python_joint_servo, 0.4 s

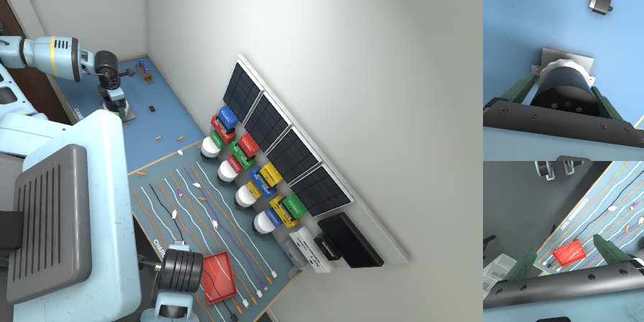R joints 148 21 -86 101 -63 97 -97, 430 -46 250, 0 0 -100, 0 100 0, 110. L joints 111 139 -86 126 -86 82 22, 142 594 63, 0 1 -100, 57 -82 -1, 105. Torso joints 330. Base. Camera 385 -59 940, 29 45 -84, 95 -2 32
right.servo_j([2.588, 0.367, -1.509, 1.768, -1.107, 1.699, -1.695])
right.gripper.move(0.110)
left.servo_j([1.938, 2.422, -1.500, 2.196, -1.494, 1.431, 0.386])
left.gripper.move(0.105)
torso.move(0.330)
base.move(0.000, 0.000, 0.000)

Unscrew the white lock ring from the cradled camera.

right.servo_j([2.590, 0.367, -1.507, 1.766, -1.106, 1.701, -1.695])
left.servo_j([1.973, 2.424, -1.507, 2.203, -1.513, 1.456, -0.495])
torso.move(0.329)
